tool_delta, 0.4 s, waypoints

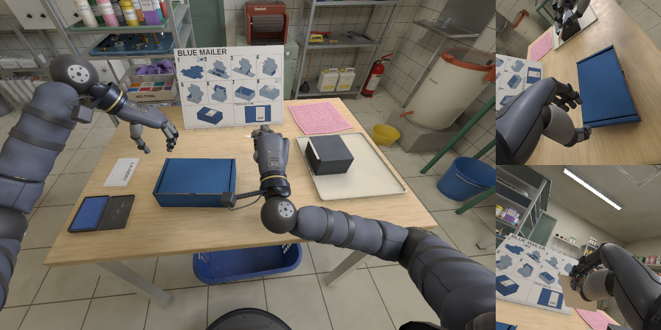R 25 352 416, -18 41 89, 13 -89 44, 0, tips 15 41 123, 24 51 125, 7 52 125, -10 43 56, -22 42 51. L -244 375 402, -8 100 -2, -95 -8 -29, 41, tips 15 -19 124, 21 -75 125, 4 -75 125, -12 -75 121, -28 -77 109. Base. Camera 533, 0 74 67, 100 0 0

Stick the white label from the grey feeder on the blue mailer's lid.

R609461486502553490500t501512496i498493498m499495497r500500500l501499501 L500500500500500500501t500500500r500500500l500500500 B500500500
